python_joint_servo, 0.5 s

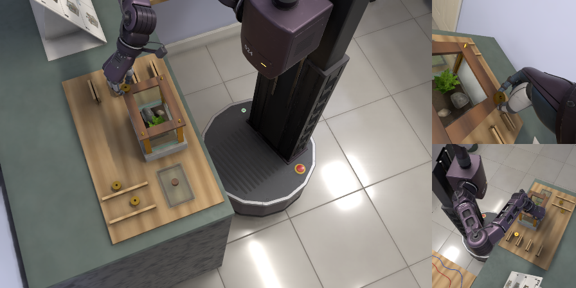R joints 120 56 -109 128 72 -70 71, 460 -149 1038, 0 0 -100, 99 10 0, 9, tips 5 23 105, 18 52 106, 6 38 58, -8 33 53, -18 34 48. Torso joints 633. Base. Camera 697 476 2066, -28 -31 -91, -77 64 2
arm.servo_j([2.091, 0.973, -1.905, 2.237, 1.252, -1.220, 1.237])
arm.gripper.move(0.009)
arm.move_thumb(0.005, 0.023, 0.105)
arm.move_index(0.018, 0.052, 0.106)
arm.move_middle(0.006, 0.038, 0.058)
arm.move_ring(-0.008, 0.033, 0.053)
arm.move_little(-0.018, 0.034, 0.048)
torso.move(0.633)
base.move(0.000, 0.000, 0.000)

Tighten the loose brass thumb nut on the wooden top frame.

arm.servo_j([2.091, 0.972, -1.905, 2.238, 1.252, -1.221, 1.239])
arm.gripper.move(0.015)
arm.move_thumb(0.014, 0.018, 0.105)
arm.move_index(0.012, 0.057, 0.106)
arm.move_ring(-0.008, 0.034, 0.053)
